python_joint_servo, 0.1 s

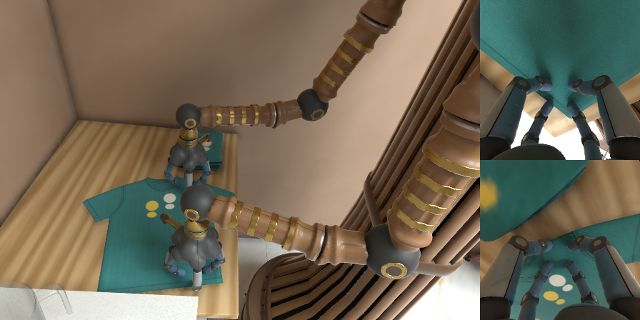R joints 22 13 -44 83 9 -92 -85, 599 -119 23, 0 0 -100, -29 96 0, 49, tips 0 -35 179, 35 0 179, 0 35 179, -35 0 179. L joints -52 -8 44 100 5 -94 116, 499 223 22, 1 0 -100, 29 -96 0, 49, tips 0 35 179, 34 0 179, 0 -34 179, -35 0 178. Torso joints 588. Camera 415 692 827, 1 -77 -63, -99 -10 12
right.servo_j([0.392, 0.220, -0.770, 1.440, 0.152, -1.597, -1.492])
right.gripper.move(0.049)
right.move_thumb(0.000, -0.035, 0.179)
right.move_index(0.035, 0.000, 0.179)
right.move_middle(0.000, 0.035, 0.179)
right.move_ring(-0.035, 0.000, 0.179)
left.servo_j([-0.904, -0.134, 0.761, 1.738, 0.092, -1.633, 2.017])
left.gripper.move(0.049)
left.move_thumb(0.000, 0.035, 0.179)
left.move_index(0.034, 0.000, 0.179)
left.move_middle(0.000, -0.034, 0.179)
left.move_ring(-0.035, 0.000, 0.178)
torso.move(0.588)

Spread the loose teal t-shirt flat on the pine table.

right.servo_j([0.392, 0.219, -0.770, 1.437, 0.151, -1.594, -1.492])
right.gripper.move(0.050)
right.move_thumb(0.000, -0.035, 0.178)
left.servo_j([-0.904, -0.133, 0.760, 1.731, 0.091, -1.626, 2.016])
left.move_index(0.035, 0.000, 0.179)
left.move_middle(0.000, -0.035, 0.179)
left.move_ring(-0.035, 0.000, 0.179)
